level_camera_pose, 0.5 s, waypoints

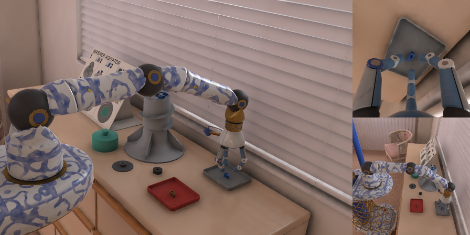R 235 693 1223, 1 100 0, 79 -1 62, 36, tips 0 -26 147, 22 13 147, -22 13 146. Base. Camera 741, 3 39 92, 100 -7 0
R559673556501600500579499562036t500500500i500500500m500500500 B500500500

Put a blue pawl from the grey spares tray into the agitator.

R558679556501600500580499560022t500509500i493496500m505497500
